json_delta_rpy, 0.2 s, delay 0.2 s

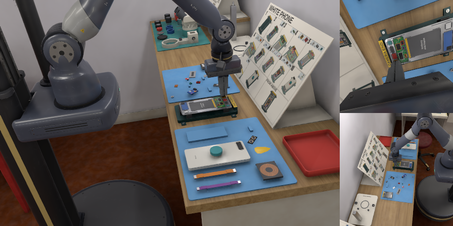R 534 31 50, 1 0 -100, -100 -1 -1, 1. Base. Camera 316 -914 593, 2 85 -53, 99 -10 -12

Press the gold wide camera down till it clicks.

{"arm": {"position": {"x": 0.1, "y": -0.2, "z": -2.9}, "grip": 0.00}}
